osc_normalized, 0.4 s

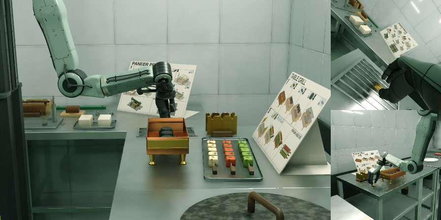R 523 86 51, 16 7 -98, 1 100 8, 28, tips 19 33 149, 31 80 150, 8 79 150, -14 49 80. Base. Camera 422 -1759 529, 5 97 -23, 100 -6 -1

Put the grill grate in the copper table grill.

[0.007, -0.002, -0.147, 0.000, 0.000, 0.000, 0.52, 0.000, 0.000, 0.000, 0.000, 0.000, 0.000, 0.000, 0.000, 0.000, 0.000, 0.000, 0.000, 0.000, 0.000, 0.000]
